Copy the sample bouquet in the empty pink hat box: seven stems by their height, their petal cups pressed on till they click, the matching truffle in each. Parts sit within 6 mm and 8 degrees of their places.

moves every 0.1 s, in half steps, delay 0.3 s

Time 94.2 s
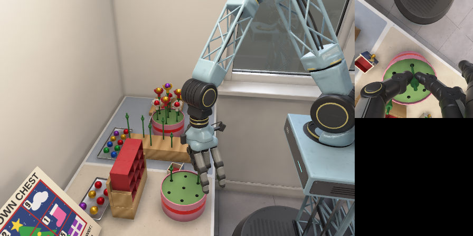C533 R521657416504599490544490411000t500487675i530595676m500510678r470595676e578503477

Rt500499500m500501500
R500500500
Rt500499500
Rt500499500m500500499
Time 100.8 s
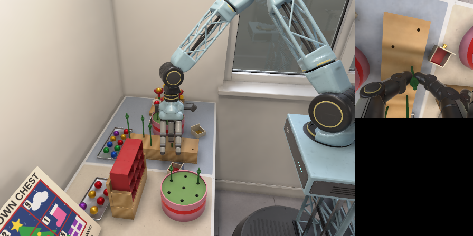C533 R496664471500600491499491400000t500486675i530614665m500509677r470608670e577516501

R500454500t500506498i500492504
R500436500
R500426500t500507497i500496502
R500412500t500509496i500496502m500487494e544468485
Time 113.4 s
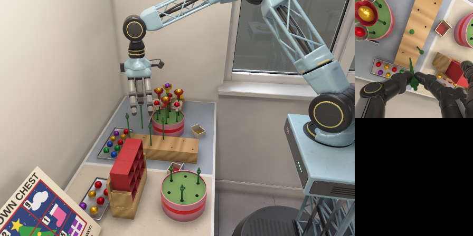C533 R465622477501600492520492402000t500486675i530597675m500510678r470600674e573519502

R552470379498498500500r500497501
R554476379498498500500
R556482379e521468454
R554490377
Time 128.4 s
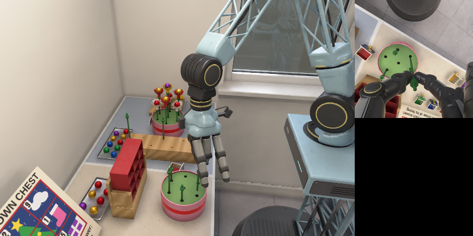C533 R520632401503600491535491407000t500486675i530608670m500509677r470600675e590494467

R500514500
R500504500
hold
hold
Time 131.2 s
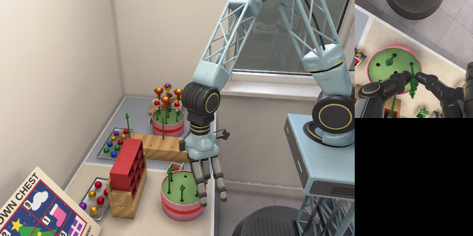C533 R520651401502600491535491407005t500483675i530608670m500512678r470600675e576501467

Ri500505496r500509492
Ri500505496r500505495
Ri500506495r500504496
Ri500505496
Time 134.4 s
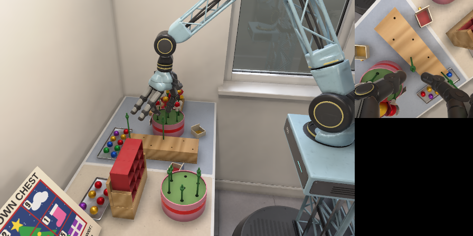C533 R486638485494600494421491439028t500473675i530625657m500524678r470623658e586503488

hold
R500518498
R498540498
R498556500
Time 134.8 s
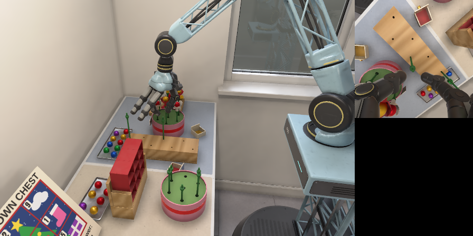C533 R486638485493600494421491439028t500473675i530625657m500524678r470623658e586503488

R498558500t500501500m500499500
R500550500t500504500m500496500
R500538500
R502520500t500504500m500496500
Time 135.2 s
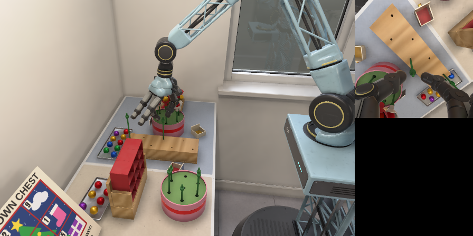C533 R486645485493600494421491439028t500473675i530625657m500524678r470623658e583506490

Rt500501500m500499500
R500500500t500505498i500497503m500491497r500499501
Rt500502501i500500499m500498501r500501499
Rt500503501m500497501
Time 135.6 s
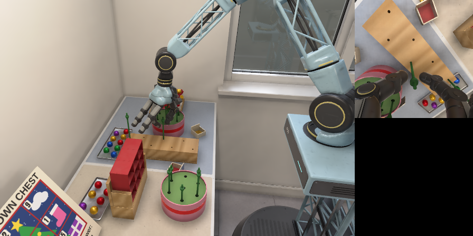C533 R486654485493600494422491439021t500477675i530625657m500520678r470623658e579509492

Rt500502501i500501499m500498501r500502498
Rt500504500m500496500
Rt500505500m500495500
Rt500505500m500496500
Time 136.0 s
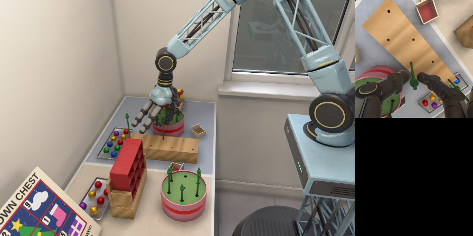C533 R486654485493600494422491439014t500479676i530621660m500517678r470623659e579509492

Rt500505500m500495500
Rt500502500m500499500
Rt500505498i500501499m500491496r500501499
Rt500510495i500497502m500483491r500497502
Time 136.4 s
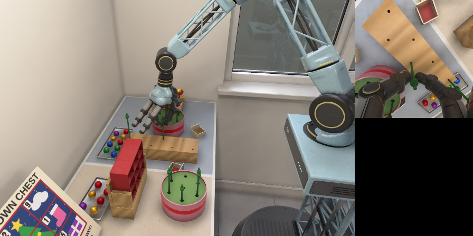C533 R486654485493600494422491439004t500484676i530622659m500512678r470622659e579509492

Rt500514493i500493505m500477488r500493505
Ri500492506m500479489r500492506
Ri500495504m500478490r500495504
Ri500498501r500498501
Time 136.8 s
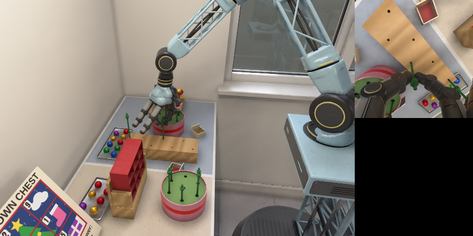C533 R486654485493600494422491439000t500486675i530618663m500510677r470618663e579509492

hold
R500496500
R500476500t500513494i500503498r500503498
R502452500
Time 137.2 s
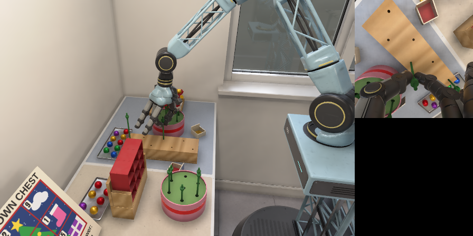C533 R486654485493600494422491439000t500486675i530607671m500510677r470607671e579509492

R502432498
R500424498
R500418498500498500500
R502414494
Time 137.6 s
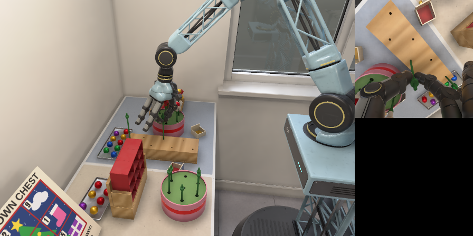C533 R486647485493600494421491439000t500486675i530605672m500510677r470605672e581507490

R515422468500504500500e541468465
R525438436500512498500
R538454405500518498500
R542462385500520500500
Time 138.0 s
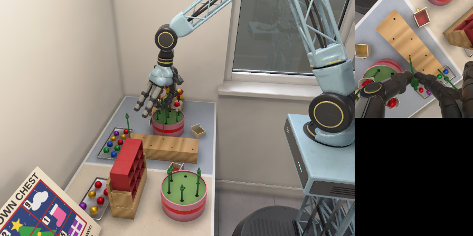C533 R487630484492600495422490438000t500486675i530605672m500510677r470605672e589500485

R548472377500522500500
R548480377498522498500
R548488377498522498500
R548494377498522500500
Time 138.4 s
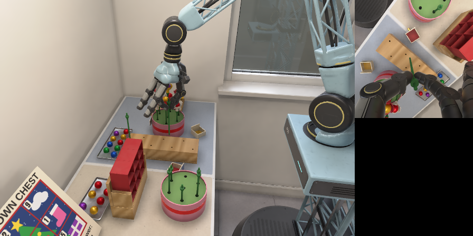C533 R495620463491600496415491449000t500486675i530605672m500510677r470605672e598492471

R546502381498522500500
R542512395498522498500
R527524428498518498500
R517530460498512500500
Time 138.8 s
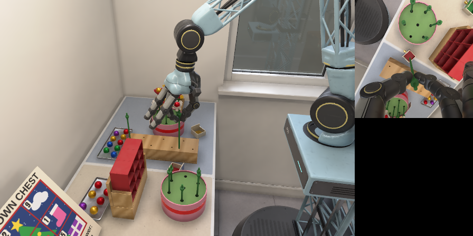C533 R505618437491600497407490464000t500486675i530605672m500510677r470605672e606486455

R506522486498506500500
hold
hold
R500500500500500500500
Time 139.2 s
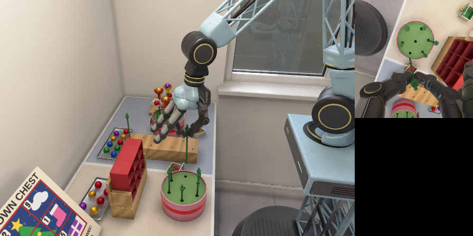C533 R510623424491600498404491475000t500486675i530605672m500510677r470605672e607485449

hold
hold
R502518498500500502500
R502538494e476506516
R500548494500500502500e468510519
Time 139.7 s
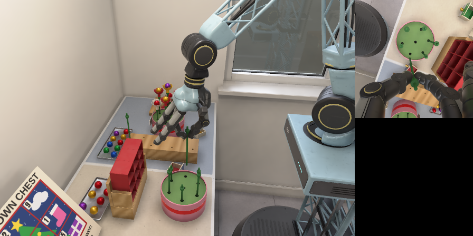C533 R510624424491600498404491475000t500486675i530605672m500510677r470605672e606486449

R498544500500500502500e470510515
R502536500e476508510
R502530500500500502500
R500526500
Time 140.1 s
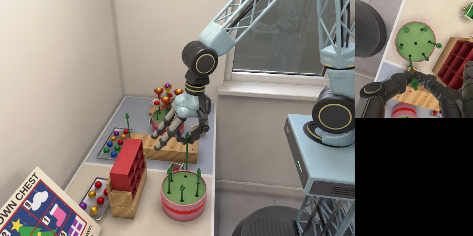C533 R510630423490599498404490476000t500486675i530605672m500510677r470605672e602487452

R500524500
R500514500
hold
hold
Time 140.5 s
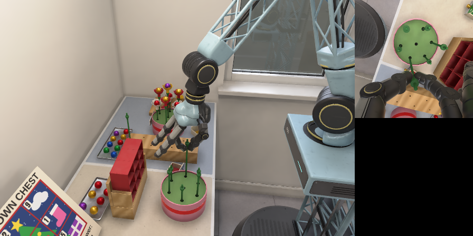C533 R510637423489599498404489475000t500486675i530606672m500510677r470605672e597489454

R500500500
hold
hold
R500514500
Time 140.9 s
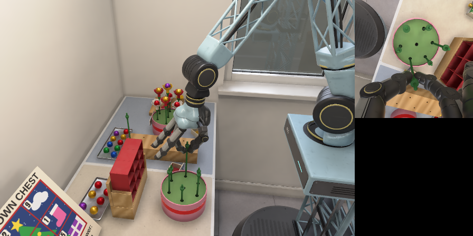C533 R510639423489599498404489475000t500486675i530606672m500510677r470605672e596489454

R500532500
R500548500
R500550502
R502542500
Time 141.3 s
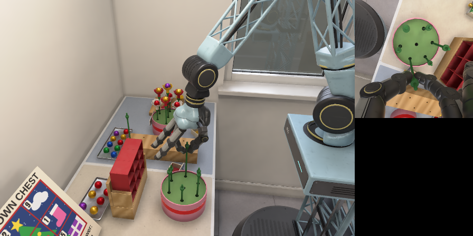C533 R510640423489599498404489475000t500486675i530606672m500510677r470606672e595490454

R500528500t500510496i500502499m500483492r500502499
R500514500t500503499i500501500m500494498r500501500
Rt500499500m500501500
hold
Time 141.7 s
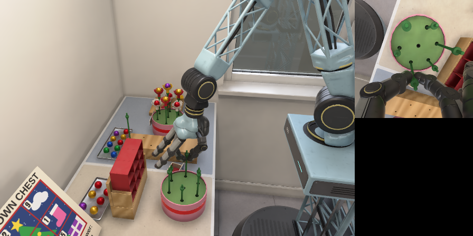C533 R510650423489599498404489476000t500486675i530606672m500510677r470606672e587493455

hold
Rt500499500m500500499
Rt500497500m500502500
Rt500492500i500507495m500508500r500507495
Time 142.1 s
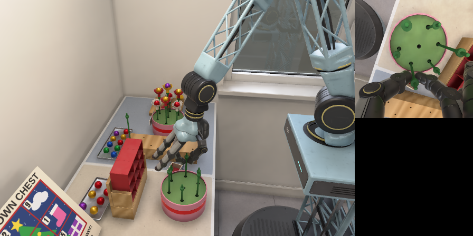C533 R510651423489599498404489475004t500485676i530605672m500512678r470605672e585494455

Rt500489500m500512500
Ri500514490r500514490
Rt500495500i500511492r500511491
hold
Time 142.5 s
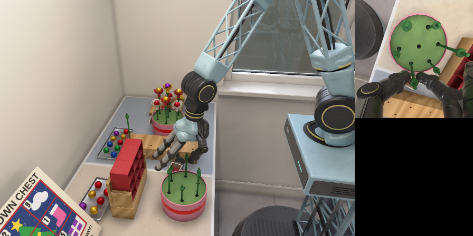C533 R510651423489599498404489475013t500480676i530607671m500516678r470607671e585493455

Ri500505496r500505496
Ri500505495r500506495
Ri500505495r500506496
Ri500505496r500505496
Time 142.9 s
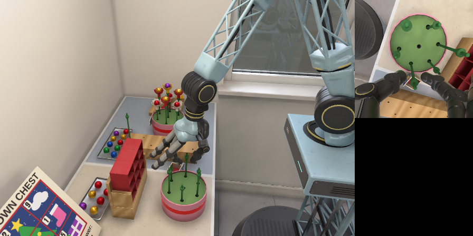C533 R510651423489599498404489475027t500473676i530618663m500524678r470614666e585493455

Ri500508493r500505496
R500496500r500506494
R500474500i500504496
R500446500i500501499r500504496
